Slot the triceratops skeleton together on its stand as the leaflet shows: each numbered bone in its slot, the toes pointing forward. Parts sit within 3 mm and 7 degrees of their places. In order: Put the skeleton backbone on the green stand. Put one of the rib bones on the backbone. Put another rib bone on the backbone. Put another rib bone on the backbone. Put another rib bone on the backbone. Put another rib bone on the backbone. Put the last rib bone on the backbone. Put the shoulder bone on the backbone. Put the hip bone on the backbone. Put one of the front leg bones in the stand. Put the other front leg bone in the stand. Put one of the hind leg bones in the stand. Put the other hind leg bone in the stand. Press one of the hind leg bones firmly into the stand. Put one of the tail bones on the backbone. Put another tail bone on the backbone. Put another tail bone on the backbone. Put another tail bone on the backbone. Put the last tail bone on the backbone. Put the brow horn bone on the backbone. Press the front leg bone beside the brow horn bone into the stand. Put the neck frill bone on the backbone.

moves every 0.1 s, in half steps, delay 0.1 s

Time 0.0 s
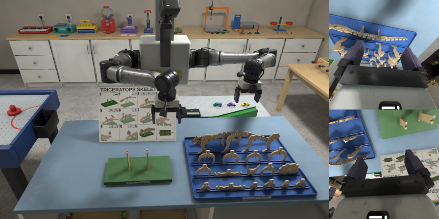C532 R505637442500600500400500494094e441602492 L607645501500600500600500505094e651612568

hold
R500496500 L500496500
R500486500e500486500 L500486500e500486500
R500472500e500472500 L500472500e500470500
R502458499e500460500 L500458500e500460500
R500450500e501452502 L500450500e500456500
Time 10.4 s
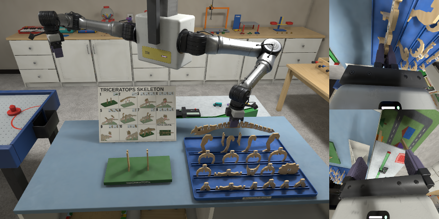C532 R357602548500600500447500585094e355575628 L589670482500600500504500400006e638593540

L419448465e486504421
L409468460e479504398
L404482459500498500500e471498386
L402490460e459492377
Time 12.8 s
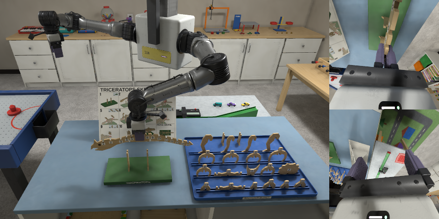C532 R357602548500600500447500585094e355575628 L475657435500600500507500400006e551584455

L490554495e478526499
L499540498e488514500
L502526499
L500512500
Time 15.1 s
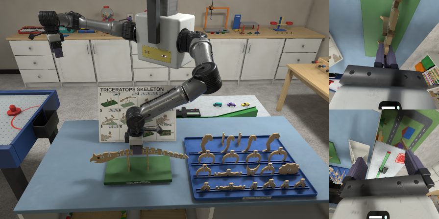C532 R357602548500600500447500585094e355574628 L473674435499600500507500400006e545594455

L500502500
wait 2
L500500500500500500510
L500500500500500500507
hold
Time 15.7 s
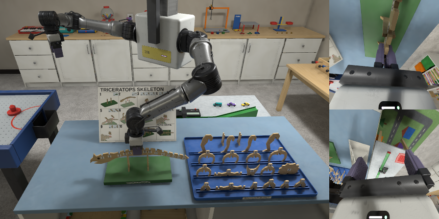C532 R357602548500600500447500585094e355574628 L473675435499600500507500400006e544594455

hold
hold
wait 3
L500484500
L502466499
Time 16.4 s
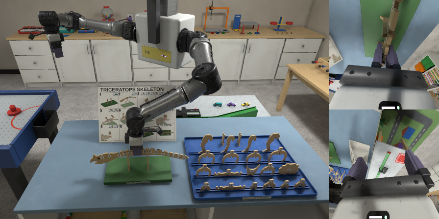C532 R357602548500600500447500585094e355574628 L473675435499600500507500400013e544594455

L515444498
L534440498500500500511e542460500
L564456498
L589482496
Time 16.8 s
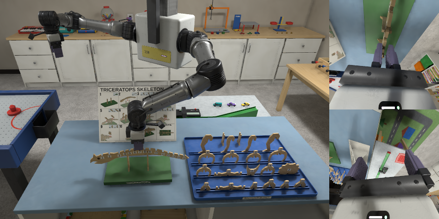C532 R357602548500600500447500585094e355574628 L476665434499600500507500400013e549588455

L604498497
L604500497502502499500
L604502497
L604502497e588496528
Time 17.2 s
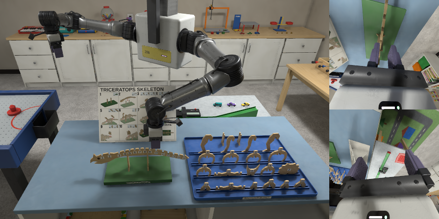C532 R357602548500600500447500585094e355574628 L495662433499600500506500400024e568586458

L606502495e586494531
L604502497
L604502497
L604502497
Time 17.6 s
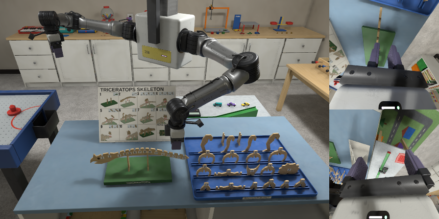C532 R357602548500600500447500585094e355574628 L517663432499600500506500400024e586586465

L604502497
L604502497
L604502497
L604502497
